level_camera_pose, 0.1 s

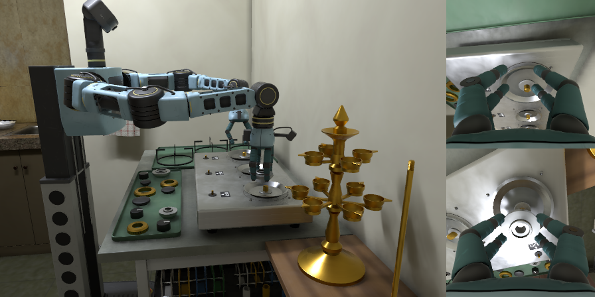R 105 302 889, -1 100 2, -24 1 -97, 46, tips 19 -31 131, 19 31 131, -19 31 131, -19 -31 131. L 61 310 1321, 0 98 -19, 100 0 1, 40, tips 19 28 131, 19 -28 131, -19 -28 131, -19 28 131. Base. Camera 1302, 0 25 97, 100 2 0
R526575472499600502476501403046t500500500i500500500m500500500r500500500 L515577580500598481600500501040t500500500i500500500m500500500r500500500 B500500500

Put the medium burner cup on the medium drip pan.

R529576471500600500476500403032t500508499i500488498m500488498r500512498 L515577580500598480600500501041m500499500
